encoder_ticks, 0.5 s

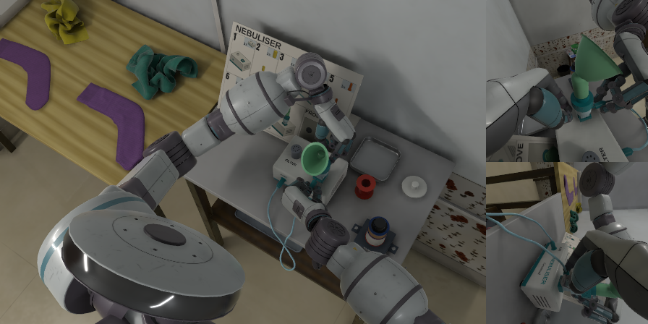R joints 83 37 -93 124 11 -34 -8, 568 137 894, 75 28 -60, -29 95 7, 1, tips 21 43 153, 24 72 155, 9 56 78. L joints 60 31 -24 92 84 -98 -34, 662 163 915, -33 -10 -94, -24 97 -1, 0, tips 20 -49 152, 26 -65 155, 9 -54 86. Torso joints 478. Base. Camera 102 -289 2220, 26 41 -88, 74 -66 -9
2997,2469,988,3463,2175,1657,1958,1,21,43,153,24,72,155,9,56,78,2725,2402,1771,3092,3002,930,1662,0,20,-49,152,26,-65,155,9,-54,86,478,0,0,2048

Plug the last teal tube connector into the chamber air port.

2977,2456,1006,3460,2154,1622,1975,0,25,60,148,27,54,148,9,56,79,2722,2402,1771,3097,3002,931,1666,0,21,-51,152,26,-63,155,9,-54,85,478,0,0,2048
